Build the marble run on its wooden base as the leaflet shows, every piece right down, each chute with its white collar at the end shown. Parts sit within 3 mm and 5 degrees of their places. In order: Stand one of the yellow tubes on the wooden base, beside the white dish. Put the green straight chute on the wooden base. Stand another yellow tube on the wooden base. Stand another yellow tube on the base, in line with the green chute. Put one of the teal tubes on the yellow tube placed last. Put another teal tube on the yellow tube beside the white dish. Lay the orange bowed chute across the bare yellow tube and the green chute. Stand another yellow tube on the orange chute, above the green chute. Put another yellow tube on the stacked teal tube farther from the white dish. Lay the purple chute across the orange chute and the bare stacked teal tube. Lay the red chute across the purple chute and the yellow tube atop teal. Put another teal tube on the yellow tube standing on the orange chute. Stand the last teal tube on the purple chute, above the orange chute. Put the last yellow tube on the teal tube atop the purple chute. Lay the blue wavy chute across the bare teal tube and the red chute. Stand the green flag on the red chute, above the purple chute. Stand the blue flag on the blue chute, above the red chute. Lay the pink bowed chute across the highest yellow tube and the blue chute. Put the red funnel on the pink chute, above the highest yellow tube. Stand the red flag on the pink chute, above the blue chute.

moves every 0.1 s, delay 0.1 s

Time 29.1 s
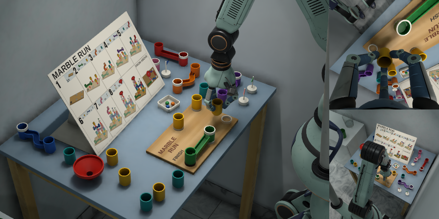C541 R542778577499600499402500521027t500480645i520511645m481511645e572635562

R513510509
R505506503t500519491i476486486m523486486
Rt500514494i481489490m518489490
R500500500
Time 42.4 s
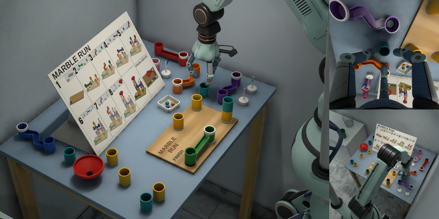C541 R532783618500600500427500431048t500468646i528516647m472516647e568649582

R500512499
R499517499
R499519499
R500518500
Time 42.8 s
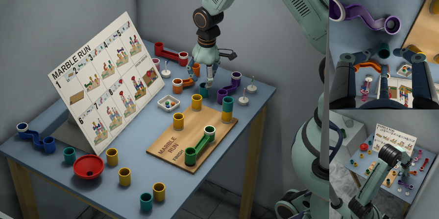C541 R532787618500600500427500431048t500468646i528516647m472516647e566652584

R501515500t500505500i495496500m505497500
R500509500t500511500i490494500m510494500
R500505500t500509501i493496500m507496500
R500502500t500507498i489494496m511494496
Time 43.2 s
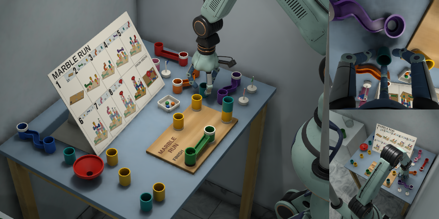C541 R532794618500600500427500431040t500472646i524514647m475514647e564656586

Rt500517492i477486487m523487487
Rt500526485i467481476m533481477
Ri469482478
Rt500526486i469482478m532483478
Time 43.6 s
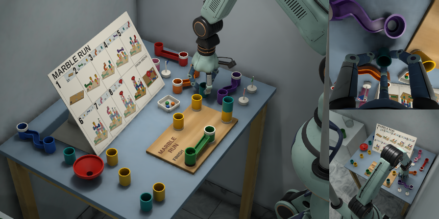C541 R532794618500600500427500431028t500477646i519511646m480510645e563656586

Ri469481478
R500499500t500526486i468480477m534483477
R500492500m534482476
R499483499500499500500
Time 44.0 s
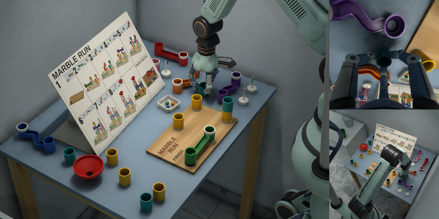C541 R532793618500600500427500431027t500478645i518511645m480510645e564655586

R498473493500494500500
R496466487500488500500i469481477m533483477
R492464477500483500500
R488468468500480500500
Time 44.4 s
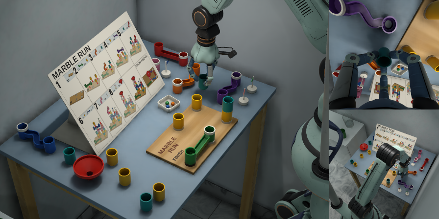C541 R530779612499600500440500420027t500478645i518511645m481510645e568645578

R487477466500483499500
R488484468500489499500
R491493477499495500500
R495500486
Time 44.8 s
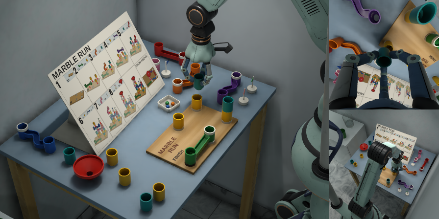C541 R525771599500600501455501411027t500478645i518511645m481510645e570640569

R497502494
hold
hold
hold
hold
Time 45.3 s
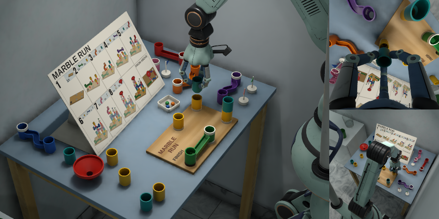C541 R525772597500600500455500411027t500478645i518511645m481510645e569640568

R500508500i469480478
R500515499501500500500
R500515499
R499512500
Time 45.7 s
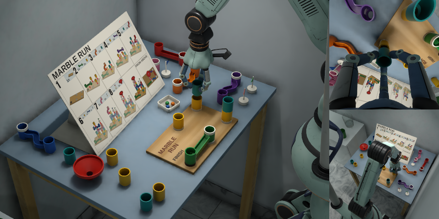C541 R524777597500600501455501411027t500478645i518511645m481510645e567642570

R500510500
R500507500
R500505500
R500505500
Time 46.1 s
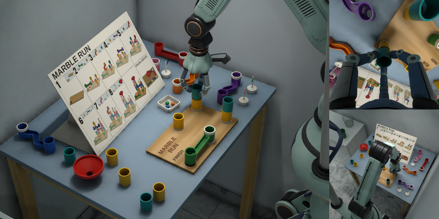C541 R524780597500600501455501411027t500478645i518511645m481510645e565644571

R500504500
R500503500
R500503500
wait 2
R500502500t500514494i483489491m518491491
R500501500t500501500i499500500m501500500
Rt500498500i502501500m498501500
R500501500t500496500i503502500m497502500
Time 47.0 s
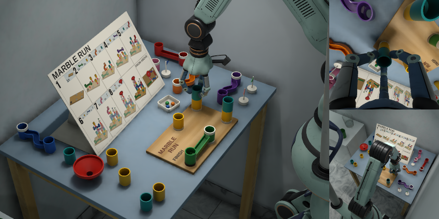C541 R524781597500600501455501411030t500477646i519512646m479511646e564645571

Rt500492500i507504500m494504500
R500499500t500491500i508504500m493505500
R500491500t500494501i506503501m495504501
R500482502500499500500t500498501
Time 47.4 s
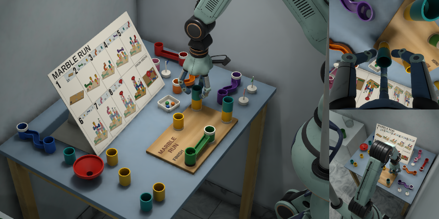C541 R524781597500600501455501411043t500470646i525515646m475514646e564645571

R501478509
R501479520500497500500
R501489534500494500500
R501499547500491500500
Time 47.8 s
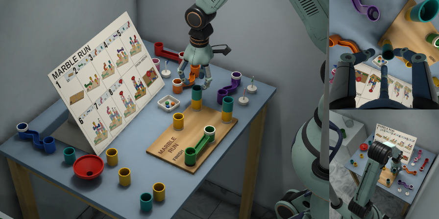C541 R525772603500600501458501409049t500468647i528516647m472516647e569642572

R501505552500488499500
R502507553500487499500
R502508553500487500500
R502509552500488501500
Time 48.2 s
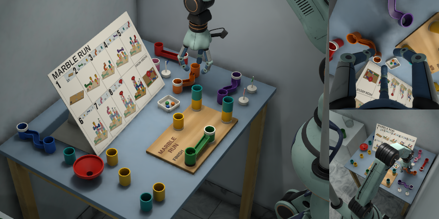C541 R525774626500600500475500403049t500468647i528516647m472516647e568651584

R501512548501491500500
R501515540501494500500
R501516526
R500513513
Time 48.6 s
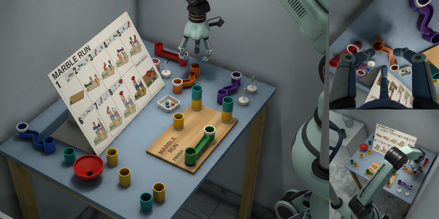C541 R525780645500600499487499401049t500468647i528516647m472516647e567661594

R500508505
hold
hold
hold
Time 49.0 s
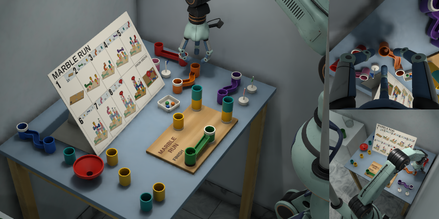C541 R525783647500600500487500401049t500468647i528516647m472516647e566663595

hold
R499506500
R499512499
R500516499
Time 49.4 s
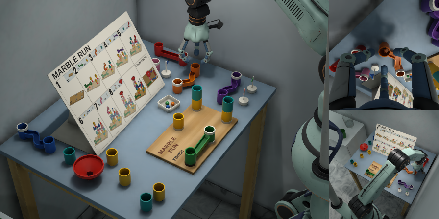C541 R525784647500600500487500401049t500468647i528516647m472516647e566664596

R500518500
R500518500
R500515500t500506500i495497500m505497500
R500510500t500504499i496498499m503498499
